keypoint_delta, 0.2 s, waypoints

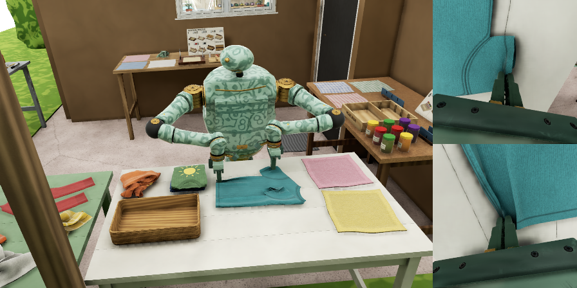R -33 919 1314, 1 100 -1, 1 -1 -100, 2. L 237 907 1393, 0 100 -1, -3 1 100, 4. Base. Camera 1736, -2 48 88, 100 5 0

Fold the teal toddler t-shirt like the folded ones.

R501491497499500499498501508 L500475491500501503499501494 B500500500
